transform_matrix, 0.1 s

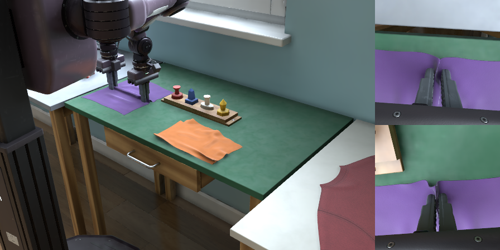R 493 38 753, 0 0 -100, -98 19 0, 4. L 527 226 753, 0 0 -100, 98 -19 0, 10. Base. Camera -649 -915 1430, 73 49 -47, 54 -84 -4
right matrix: -0.193 -0.981 0.001 0.493 -0.981 0.193 0.003 0.038 -0.003 -0.001 -1.000 0.753; gripper: 0.004
left matrix: 0.192 0.981 0.002 0.527 0.981 -0.192 -0.001 0.226 -0.001 0.003 -1.000 0.753; gripper: 0.010
base: 0.000 0.000 0.000

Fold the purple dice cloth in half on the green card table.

right matrix: -0.194 -0.981 0.000 0.494 -0.981 0.194 0.000 0.037 0.000 0.000 -1.000 0.750; gripper: 0.006
left matrix: 0.190 0.982 0.001 0.527 0.982 -0.190 -0.001 0.226 -0.001 0.001 -1.000 0.750; gripper: 0.005
